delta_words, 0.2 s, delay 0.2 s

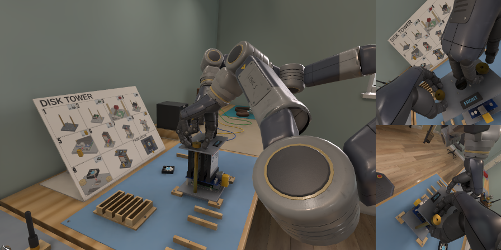R 78 201 643, 1 100 0, -16 0 -99, 29, tips 15 24 125, 24 69 125, 6 68 125, -10 40 66, -21 39 60. L 29 203 538, 1 100 1, 91 -1 -42, 27, tips 16 -26 124, 24 -68 125, 6 -68 125, -10 -42 57, -22 -42 51. Base. Camera 362, 1 27 96, 100 -2 0

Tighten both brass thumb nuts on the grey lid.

R left 1 ccw 27 close 13t500506500i500493500m500493500l500500500 L right 0 tipnear 1 ccw 29 close 10t499497500i500507500m501506500r500501509l501503508 B500500500
